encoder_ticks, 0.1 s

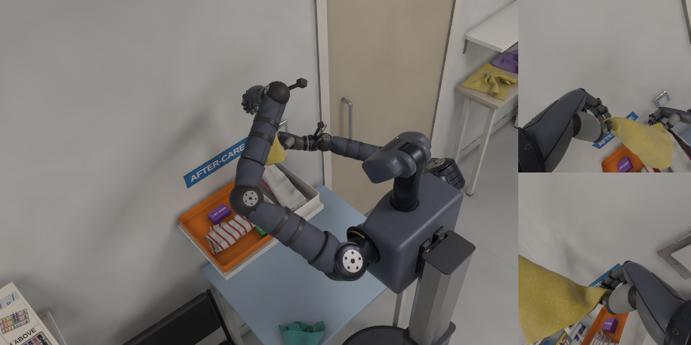R joints 49 25 -46 83 130 -21 7, 639 22 530, -9 99 7, 97 8 21, 0, tips 16 41 123, 21 57 125, 4 55 124, -13 52 121, -27 54 110. L joints 131 28 -84 82 83 -84 47, 573 86 792, 27 -2 -96, -95 16 -27, 1, tips 17 -41 122, 21 -58 125, 5 -56 125, -12 -53 122, -27 -55 109. Torso joints 881. Base. Camera -460 776 1763, 60 -37 -71, -63 -77 -13
2609,2336,1526,2997,3524,1814,2129,0,16,41,123,21,57,125,4,55,124,-13,52,121,-27,54,110,3534,2363,1098,2984,2996,1089,2585,1,17,-41,122,21,-58,125,5,-56,125,-12,-53,122,-27,-55,109,881,0,0,2048

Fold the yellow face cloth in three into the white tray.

2683,2399,1454,3026,3486,1827,2200,0,16,48,121,21,53,123,4,54,124,-13,53,121,-27,54,110,3525,2385,1107,2988,3010,1100,2537,0,17,-47,121,21,-53,124,5,-55,124,-13,-53,122,-27,-55,109,881,0,0,2048
